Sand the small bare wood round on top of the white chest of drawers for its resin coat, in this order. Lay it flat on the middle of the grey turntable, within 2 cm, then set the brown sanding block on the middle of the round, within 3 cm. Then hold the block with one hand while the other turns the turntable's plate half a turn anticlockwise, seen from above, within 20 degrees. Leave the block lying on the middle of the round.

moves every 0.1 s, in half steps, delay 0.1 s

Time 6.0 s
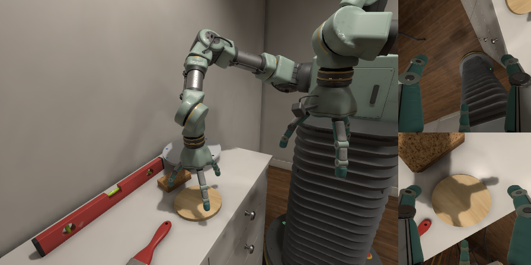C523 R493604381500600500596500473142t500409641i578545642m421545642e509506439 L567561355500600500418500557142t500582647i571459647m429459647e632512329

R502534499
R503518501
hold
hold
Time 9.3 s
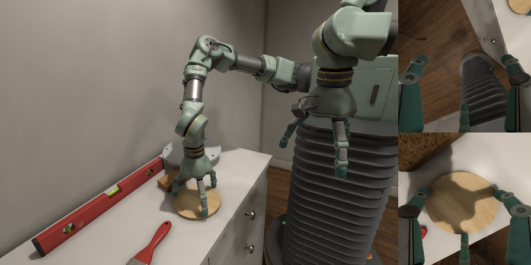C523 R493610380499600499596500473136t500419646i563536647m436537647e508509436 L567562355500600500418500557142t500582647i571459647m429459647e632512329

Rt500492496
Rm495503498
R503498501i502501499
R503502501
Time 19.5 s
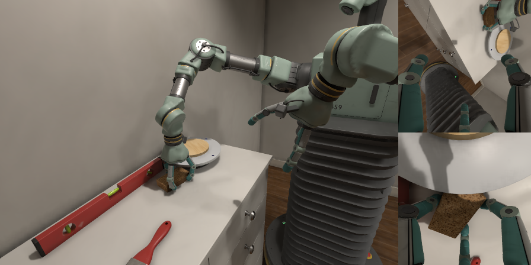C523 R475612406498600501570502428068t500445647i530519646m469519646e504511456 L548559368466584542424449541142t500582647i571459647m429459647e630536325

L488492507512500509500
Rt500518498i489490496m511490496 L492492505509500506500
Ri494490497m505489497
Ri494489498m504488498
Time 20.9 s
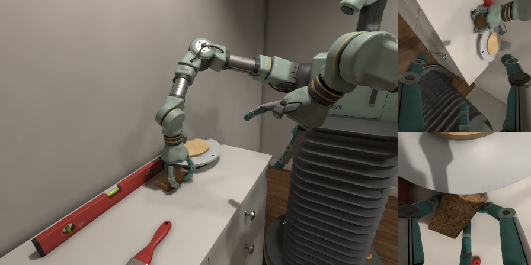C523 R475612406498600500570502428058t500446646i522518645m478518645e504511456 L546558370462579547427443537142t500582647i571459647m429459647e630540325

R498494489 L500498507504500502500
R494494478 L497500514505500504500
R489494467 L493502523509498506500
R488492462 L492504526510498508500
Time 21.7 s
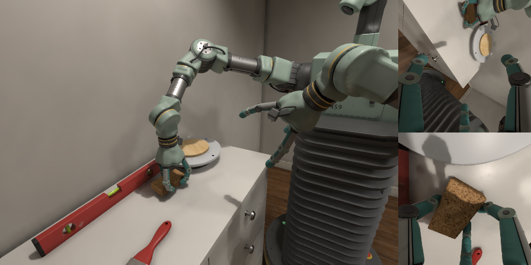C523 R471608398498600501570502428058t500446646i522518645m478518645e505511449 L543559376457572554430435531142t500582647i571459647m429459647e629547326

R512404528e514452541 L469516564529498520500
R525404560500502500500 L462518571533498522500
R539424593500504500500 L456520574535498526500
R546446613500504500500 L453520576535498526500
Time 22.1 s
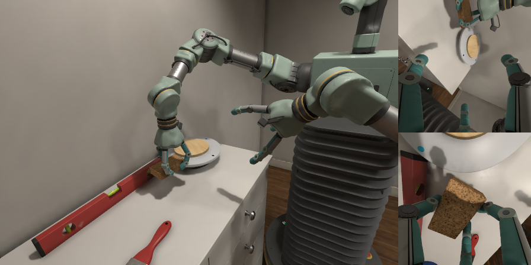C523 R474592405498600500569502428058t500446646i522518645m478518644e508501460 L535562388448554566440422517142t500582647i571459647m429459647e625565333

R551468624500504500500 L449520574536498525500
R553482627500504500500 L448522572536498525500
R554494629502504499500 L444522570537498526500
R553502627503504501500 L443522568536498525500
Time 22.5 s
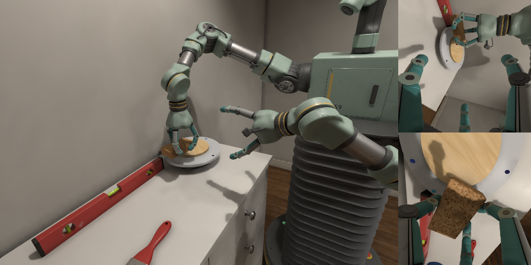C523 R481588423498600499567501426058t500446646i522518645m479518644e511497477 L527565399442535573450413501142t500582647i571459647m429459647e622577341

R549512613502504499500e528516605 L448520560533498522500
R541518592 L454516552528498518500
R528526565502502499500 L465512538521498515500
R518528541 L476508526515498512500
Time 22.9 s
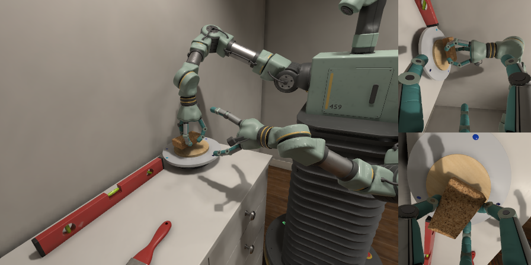C523 R488591442498600499566501425058t500446646i522518645m479518644e516498497 L518568410438513577461409485142t500582647i571459647m429459647e618589356

R512520519 L487504513
hold
hold
R504498502 L504496502
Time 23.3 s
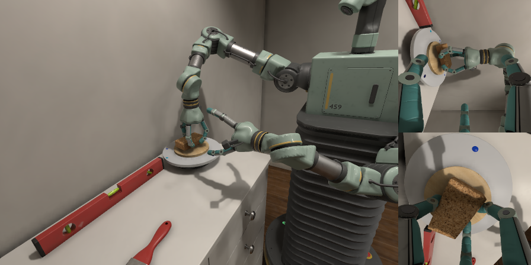C523 R489594445498600500566501425058t500446646i522518645m479518644e517500500 L515569412437507577465408480142t500582647i571459647m429459647e617592362

hold
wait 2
Rm505488497
R503500501
R504504500
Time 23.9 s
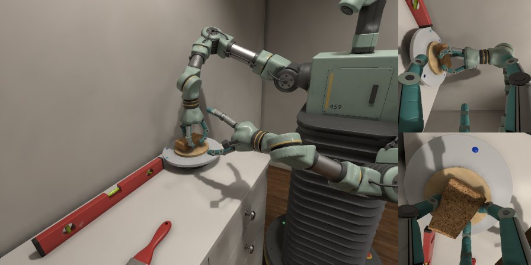C523 R489594445498600500566502425058t500446646i522518645m478518644e517500500 L515569412437507577465408480142t500582647i571459647m429459647e617592362

R504508500m507490496
R504510500
R503510501
R503510501
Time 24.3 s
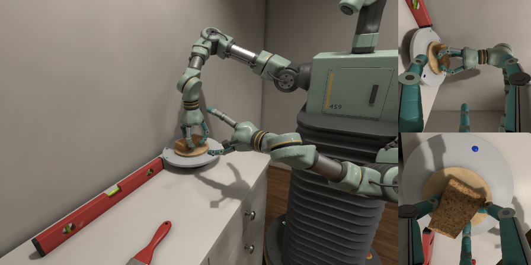C523 R490596445498600501566502425058t500446646i522518645m478518645e517501500 L515569412437507577465408480142t500582647i571459647m429459647e617592362

R503512501
R504512502
R504496502
hold
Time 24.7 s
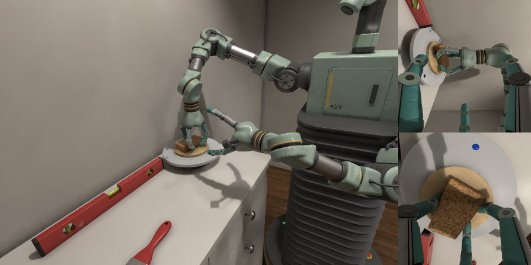C523 R489597445497600501566502425058t500446646i522518644m479518644e516502500 L515569412437507577465408480142t500582647i571459647m429459647e617592362

hold
R503496501
hold
hold
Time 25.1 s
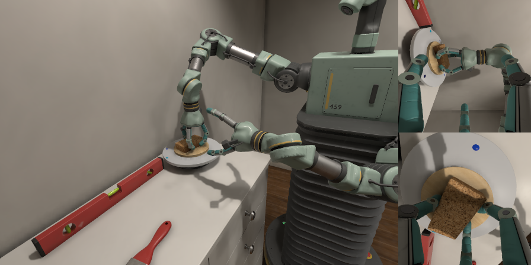C523 R489597445498600501566502425058t500446646i522518644m479518644e516501500 L514569412437507577465408480142t500582647i571459647m429459647e617592362

Le499494494
Le501482476
Le504470460
Le503460451
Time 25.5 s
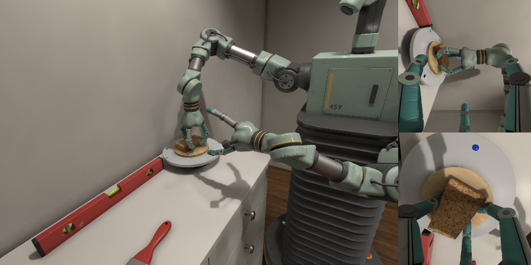C523 R489597445498600500566502425058t500446646i522518644m479518644e516501500 L515569412437507577465408480142t500582647i571459647m429459647e617592360

Le502456450
Le501452452
Le499450456
Le497450462
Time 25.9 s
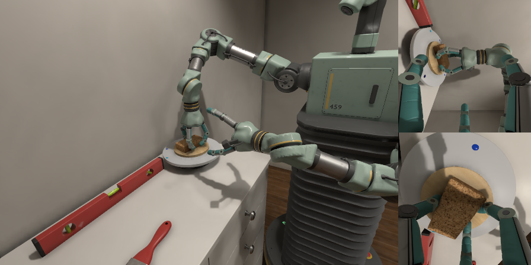C523 R490597445498600500566502425058t500446646i522518644m479518644e516502500 L515569412437507577465408480142t500582647i571459647m429459647e618585352

Le498450466
Le495450470
Le496450474
Rt500515499i494493497m505491497 L504498502e495454480
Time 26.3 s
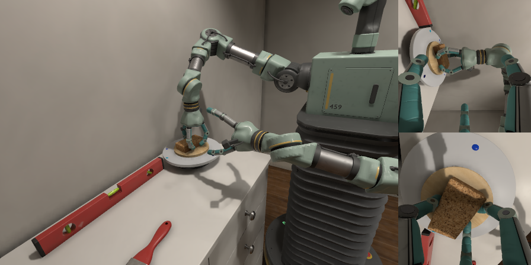C523 R489597445498600500566502425058t500446646i522518644m479518644e516502500 L515569412437507577465408480142t500582647i571459647m429459647e618574344

Rt500506500i498497499m502496499 L498500513498502501500e486468497
Rt500499500i501500500m499500500 L490506525498504501500
Rt500498500i502500500m499501500 L480514543497506502500
Rt500497500i503501500m497501500 L472522557497508502500
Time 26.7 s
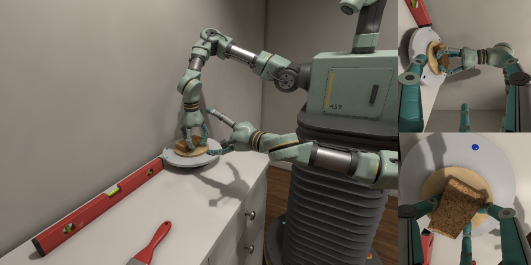C523 R490597445498600500566502425060t500444646i522519644m478519644e516502500 L513570414438507578466408481142t500582647i571459647m429459647e617570343

Rt500497500i504502500m496502500 L468534562495508503500
Rt500490500i518508501m482507501 L470542561497508502500
Rt500484500i527512502m473511502 L474546549497506502500
Rt500490500i525510502m475510502 L482546535
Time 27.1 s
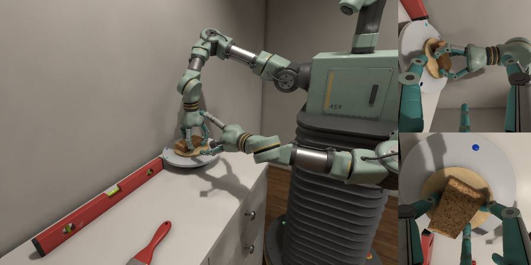C523 R489597445498600500566502425078t500437646i532523645m469523645e516502500 L508576424442508581466407485142t500582647i571459647m429459647e610573353

Rt500499500m484506501 L489542523
Rt500506500i507502500m493502500 L492538514
Rt500507500i503500500m497500500 L496530509
Rt500507500 L500522504
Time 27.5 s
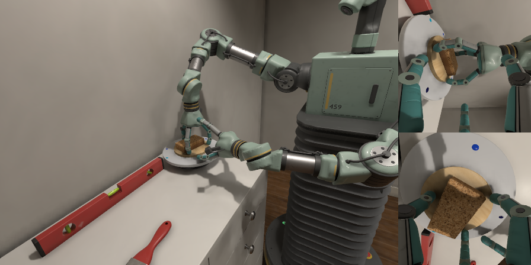C523 R490597445498600500566502425109t500433646i552531647m448531647e516501500 L505584428443508581466407486142t500582647i571459647m429459647e607577361

L502512503
hold
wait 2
Rt500506500i495497500m505497500
Rt500511500i490494500m510494500
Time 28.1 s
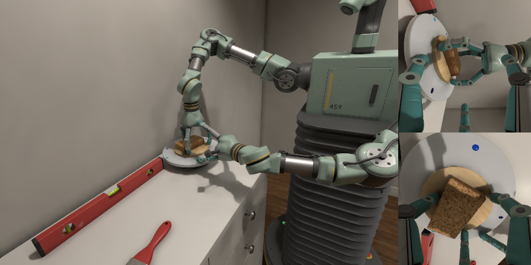C523 R490597445498600500566502425106t500439646i553531647m448530647e516501500 L505587429442508581466407486142t500582647i571460647m429459647e607579363

Li501498499
Rt500508500i490494500m510494500
Rt500505500i490494500m510494500 Li501497499
Rt500492500i490494500m502499500
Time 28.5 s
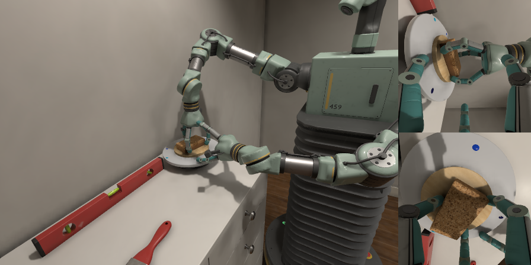C523 R489597445498600500566502425083t500449647i542525647m458524647e516501500 L504587429442508581466407486142t500582647i571460647m429459647e607579363

R504498502i490494500m498501500
R504500502t500503500i500499499m502498499 Li501497499
R503500501t500512499i495497498m510494498
R503500501t500518498i490494496m517490496 Li501497499
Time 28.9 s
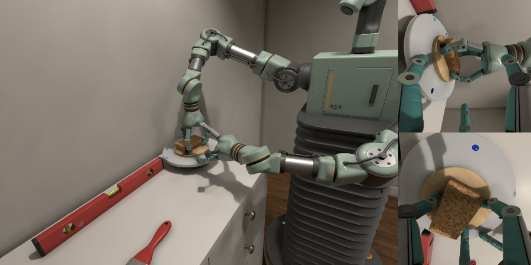C523 R490597445498600500566502425078t500445647i535520647m460523647e516502500 L505587429442508581466407486142t500582647i570460647m429459647e607579363

Rt500517498i486491496m517489496
R503500501t500518498i486489496m514488496 Li502496499
Rt500519498i489487497m508489498
R503500501t500518498i492487497
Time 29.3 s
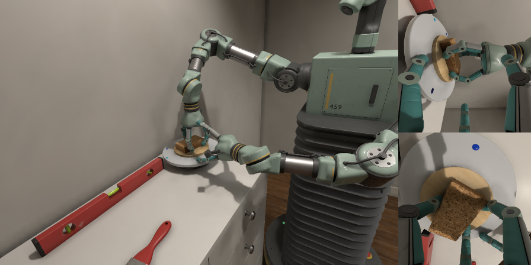C523 R490598445498600500566502425066t500448646i528521645m471521645e516502500 L505587429442508581466407486142t500582647i570460647m429459647e607579363

Ri494487497m505489498
hold
Ri494486497m505488498
Li502496498
Ri495485497m504488498
hold
Li503495498
Ri496485497m503488498
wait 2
Ri497484497m502488498 L511502503
L520504506
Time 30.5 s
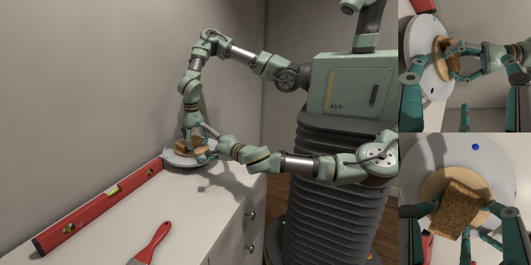C523 R490598445498600501566502425066t500448646i528520645m471520645e516502500 L505586429442508581467407486142t500582647i571459647m429459647e607579363

L536504513
Ri496486497m500487499 L550502523i503494497
L560502536i503493497
L566500546
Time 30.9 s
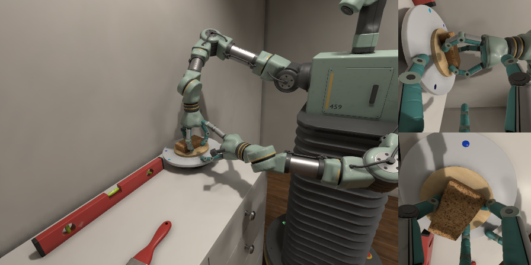C523 R489598445498600501566502425066t500447646i529518645m471520645e516502500 L510587431442508581467407486142t500582647i571461647m429459647e610581360

L563500555i503492497
L557500561
L549500568i503491497
L543500572
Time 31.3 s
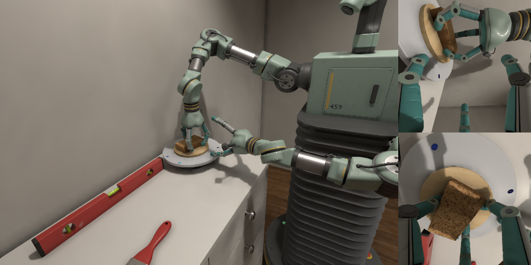C523 R490598445498600501566502425066t500447646i529518645m471519646e516502500 L519587440442508581467407486142t500582647i571461647m429459647e613581355

L534502578i502491497
L525502581
L514502583i503490497
L504500582
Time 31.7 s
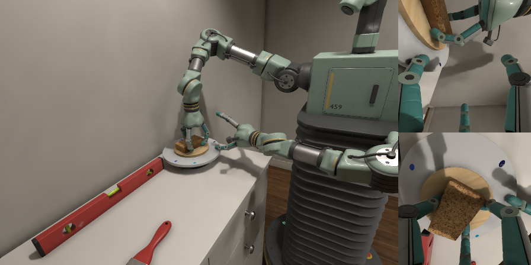C523 R489598445498600501566502425066t500447646i529518645m471519646e516502500 L524587454442508581467406486142t500582647i570460647m429459647e609576357

L498500572
L495502560i504490496
L497502537
Li503489496
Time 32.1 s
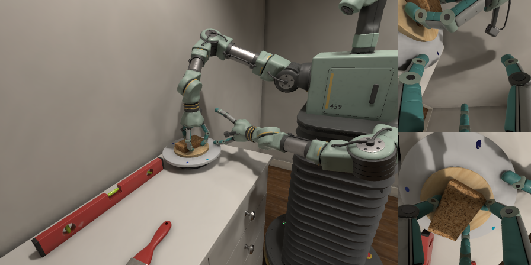C523 R489598445498600500566502425066t500447646i529518645m471519646e516502500 L523587463442508581468406486142t500582647i571460647m429459647e604574363

hold
Rt501520498i495487497m499488498
hold
R504498502
Li503489496
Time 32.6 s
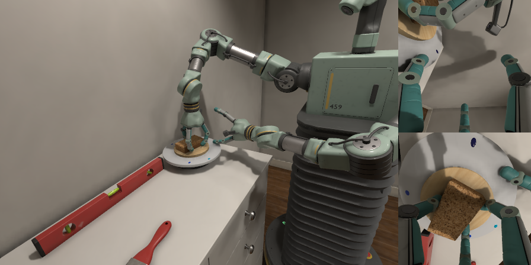C523 R489598445498600501566502425066t500446646i529518645m471519645e516502500 L523587465442508581468406486142t500582647i571460647m429459647e603573365

Li503488496
R503500501 L507494503
L507478503
L510466489
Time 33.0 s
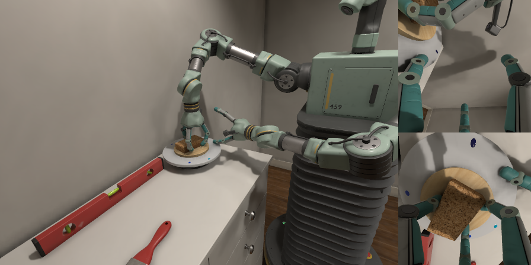C523 R489598445498600501566502425066t500446646i528519645m470519645e516502500 L523586465442508581468406486142t500582647i571458646m429459647e603573365

L514460465
L513466433i501499500
L506476404i498508503
R503498501 L491488388i497510503
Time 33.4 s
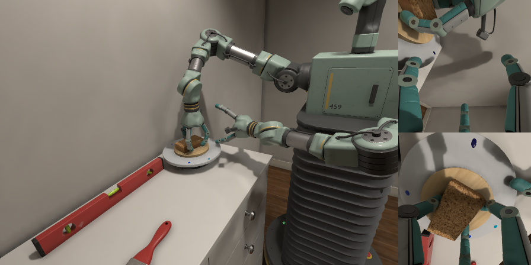C523 R489598445498600501566502425066t500446646i528519645m470519645e516502500 L524581458442509581466407486142t500582647i574449643m429459647e604567359

L472494383
L450498390i499504501
R503500501 L432498401
L423502421
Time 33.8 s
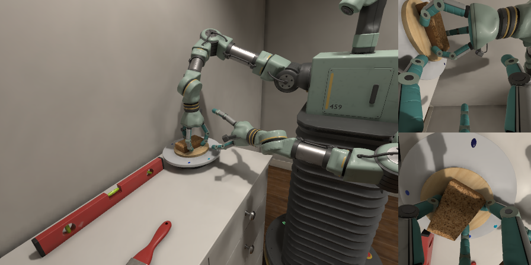C523 R489598445498600501566502425066t500446646i528519645m470519645e516502500 L517580437442509581466407486142t500582647i571459646m429459647e611576353

L425510443
L441524466
L466540483
L492538495
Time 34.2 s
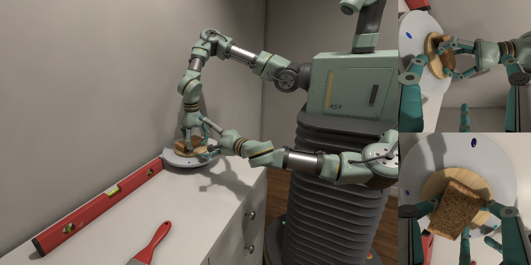C523 R489598445498600501566502425066t500446646i528519645m470519645e516502500 L506583429443508582466407486142t500582647i571459647m429459647e608578360

L514526503500500500500
L536508516
R504498502 L556504529
L569500542i500495499
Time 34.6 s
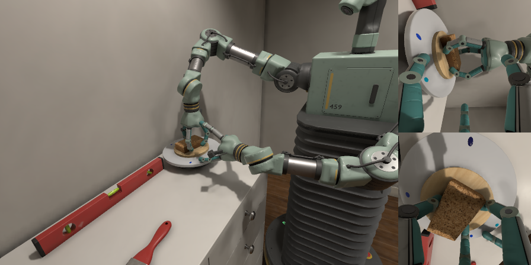C523 R489598445498600501566502425066t500446646i528519645m470519645e516502500 L508587430443508582467407486142t500582647i571463647m429459647e609581362

R504500502 L571500555
Ri491492497m511492497 L568498564i501493498e513496475
R503500501 L560500574i502493498e502488487
L550500580i502492498
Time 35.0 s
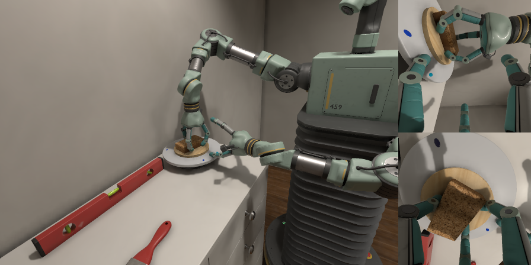C523 R490598445498600501566502425065t500447646i527519645m471520645e516502500 L519587438442508581467407486142t500582647i569462648m429459647e613582355

Rm508489497 L538500585
L526500587i503491497
Ri493490497m507487497 L514500590i504491497
L504500587i504491496
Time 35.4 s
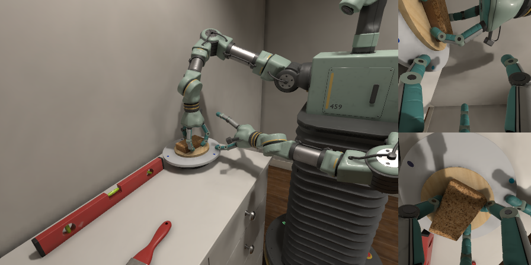C523 R490598445498600501566502425063t500448646i526520645m473521645e516502500 L524587452442508581467407486142t500582647i569462648m429459647e611578356

Rm506486497 L497500575i505490496
L496502554i505490496
L498502532
Li505490496
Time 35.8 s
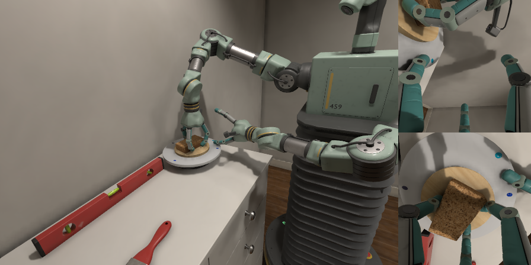C523 R490598445498600501566502425063t500448646i526520645m473521645e516502500 L523587463443508581467407486142t500582647i570461647m429459647e604574363

R503498501 Li505489496
Rm505485497
Li505488495
Rt500514499i495493498m506493498 L504500500
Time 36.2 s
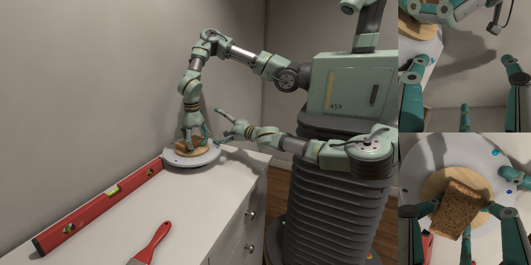C523 R490598445498600501566502425063t500448646i526520645m472521645e516502500 L523587464443508581468406486142t500582647i570461648m429459647e604574365

Rt500505500i499497499m502497499 L507492496
Rt500499500i501500500m500501500 L513482487i505487494
R503496501t500498500i503500500m498501500 L520472468i505488495
Rt500497500i504501500m497501500 L529464449i504491496
